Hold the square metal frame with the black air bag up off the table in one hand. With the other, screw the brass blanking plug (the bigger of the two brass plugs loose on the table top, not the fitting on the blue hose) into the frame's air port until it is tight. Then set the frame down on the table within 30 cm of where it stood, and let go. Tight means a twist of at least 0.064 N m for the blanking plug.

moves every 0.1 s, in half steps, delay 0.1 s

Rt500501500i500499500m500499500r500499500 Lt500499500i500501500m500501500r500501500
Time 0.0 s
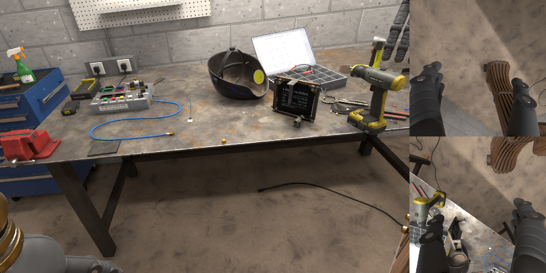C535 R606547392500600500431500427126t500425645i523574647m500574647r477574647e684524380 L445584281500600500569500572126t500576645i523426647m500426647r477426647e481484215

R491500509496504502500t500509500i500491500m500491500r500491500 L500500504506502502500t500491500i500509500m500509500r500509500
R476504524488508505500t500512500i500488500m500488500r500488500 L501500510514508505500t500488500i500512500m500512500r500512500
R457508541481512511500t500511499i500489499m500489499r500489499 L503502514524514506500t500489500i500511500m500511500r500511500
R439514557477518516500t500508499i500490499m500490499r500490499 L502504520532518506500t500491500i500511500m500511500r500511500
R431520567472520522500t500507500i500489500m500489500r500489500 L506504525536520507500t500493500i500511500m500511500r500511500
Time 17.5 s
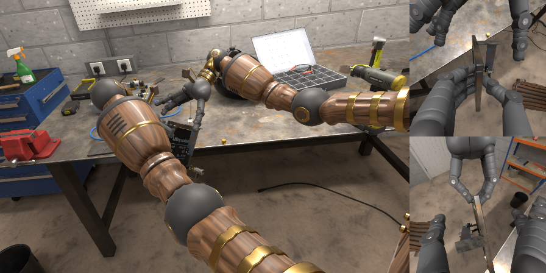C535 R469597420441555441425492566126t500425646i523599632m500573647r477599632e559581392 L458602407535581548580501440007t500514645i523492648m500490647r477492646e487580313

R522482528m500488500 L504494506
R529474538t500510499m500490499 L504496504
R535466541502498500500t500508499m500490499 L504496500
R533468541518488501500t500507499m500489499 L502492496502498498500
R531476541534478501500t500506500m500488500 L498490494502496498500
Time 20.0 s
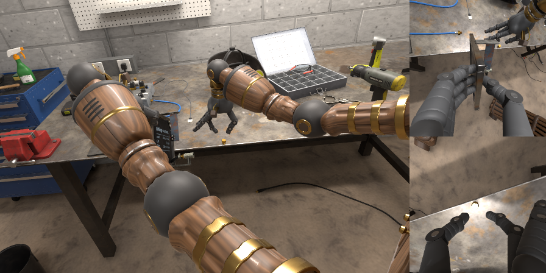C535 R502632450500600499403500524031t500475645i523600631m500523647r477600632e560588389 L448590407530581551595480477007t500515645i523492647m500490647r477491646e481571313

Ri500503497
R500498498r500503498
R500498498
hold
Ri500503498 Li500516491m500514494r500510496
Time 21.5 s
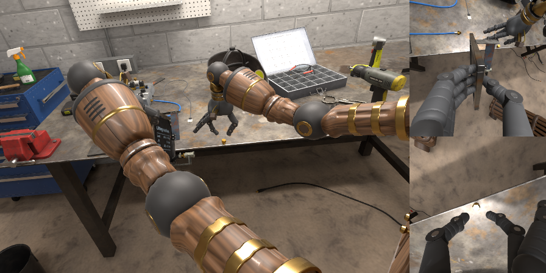C535 R502634449500600500404500530028t500476644i523602629m500522646r477602629e560590388 L448590406530581551595480476007t500515645i523493647m500490646r477491646e481572313

R505524492500520500500t500504499i500499501m500493498r500499501
R504524496500512500500t500499500i500500499m500501500r500500499
R502522498500504500500t500499500
R502518498t500499501i500503497m500504501r500503497
R500514498m500502501
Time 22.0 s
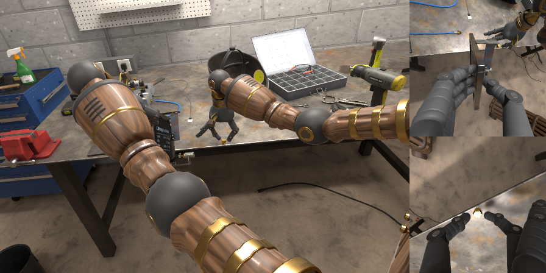C535 R502640449500600500408500539026t500477645i523599632m500520646r477599632e561593387 L448590406530581551595480476007t500515645i523493647m500490646r477491646e481572313

Ri500504496r500504496
Ri500504496r500504496
hold
R502498498
hold
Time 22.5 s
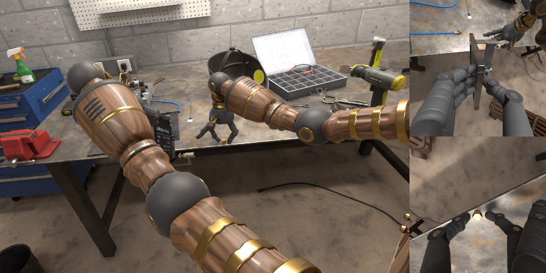C535 R502641449500600500408500538027t500477645i523600631m500521647r477600631e561593387 L448590406530581551595480476007t500515645i523493647m500490646r477491646e481572313

hold
L502492496i500517490r500509497
R504498498 L502492496
hold
L498496498
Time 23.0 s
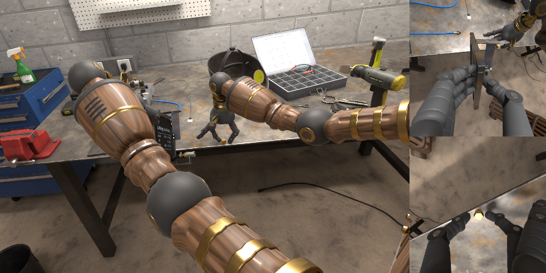C535 R503642449500600500408500539027t500477645i523600631m500521647r477600631e562593387 L449590406530581551595480476007t500515645i523493646m500490646r477491647e482572313

R498498500
L500494496
Rt500506500i500503498m500495500r500503498
hold
Rt500506500m500495500 L504494500
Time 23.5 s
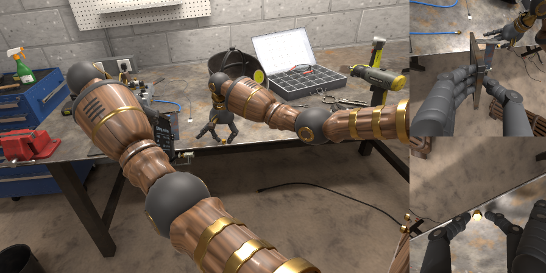C535 R502642449500600500408500538021t500480645i523602630m500518647r477601630e561593387 L448590406530581551595480477007t500515645i523493646m500490646r477491647e481572312

Rt500506500m500495500
Rt500506500m500495500 L502494498
Rt500506500m500495500
Rt500505498i500499501m500492497r500499501
Rt500510495i500494505m500483492r500494505
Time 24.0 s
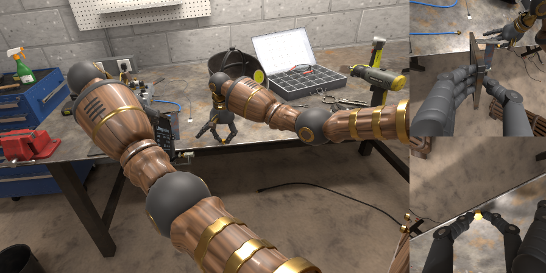C535 R503642449500600500408500539013t500485646i523602629m500515648r477602629e561593387 L448590406530581551595480476007t500515645i523493646m500490646r477491647e481572313

Rt500514493m500476488
Ri500494505m500478489r500494505
R502490498t500515493i500494505m500477489r500494505
R502478498i500494505r500494505
R500464498i500493505r500493505
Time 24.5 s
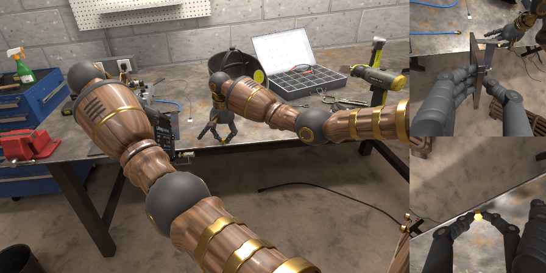C535 R503640449500600500408500539010t500486645i523594637m500514646r477594637e561593387 L448590406530581551595480476007t500515645i523493646m500490646r477491647e481572313

R500454498
R496454494506490506500
R491466487517474517500i500497502r500497502
R489478481524462524500t500514494i500496502r500496502 L502492496
R492488475530456528500
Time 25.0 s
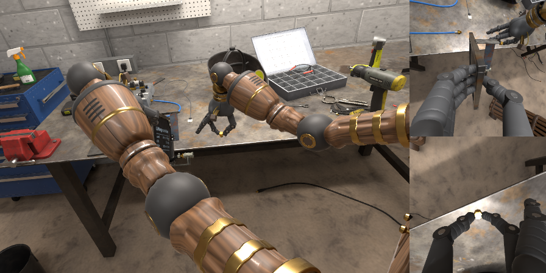C535 R500631447488599510403486521010t500486645i523587641m500514646r477587641e564601383 L448590405530581551595480477007t500515645i523493646m500490646r477491647e481572312

R494498473532454529500 L502494500
R498502468538452531500i500497502r500497502
R499500464543450535500i500496502r500496502
R499500460545450538500
R497498460547452540500 L502492496
